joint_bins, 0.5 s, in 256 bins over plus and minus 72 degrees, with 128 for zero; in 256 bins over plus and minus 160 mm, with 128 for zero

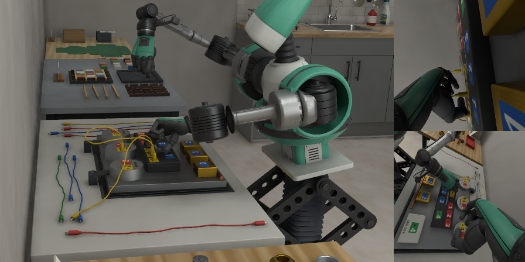R joints 114 84 -77 100 119 -100 -42, 405 -373 263, -14 -15 -98, 35 92 -19, 12, tips 17 28 106, 18 66 108, 6 44 74, -10 40 66, -21 39 60. L joints 92 -1 -105 110 10 -101 47, 444 -120 80, 69 44 -58, -63 76 -17, 12, tips 17 -28 107, 17 -66 108, 6 -44 73, -10 -39 63, -22 -39 57. Torso joints 195. Base. Camera 754 1622 680, -24 -93 -29, -97 24 4

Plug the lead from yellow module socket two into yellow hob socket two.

129 121 128 130 129 132 140 31 128 128 128 128 128 128 128 128 128 128 128 128 128 128 128 125 126 155 136 138 119 109 31 128 128 128 128 128 128 128 128 128 128 127 129 129 128 130 129 128 128 128
